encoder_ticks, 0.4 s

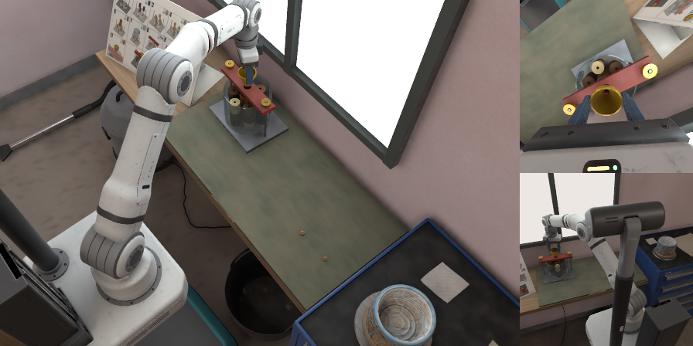R joints -23 42 68 0 69 51, 667 253 233, 1 0 -100, 47 88 0, 55. Torso joints 529. Base. Camera 8 -555 1285, 36 41 -84, 75 -66 0
1790,2528,2824,2046,2836,2628,55,529,0,0,2048

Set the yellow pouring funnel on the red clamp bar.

1789,2533,2849,2043,2799,2625,53,529,0,0,2048
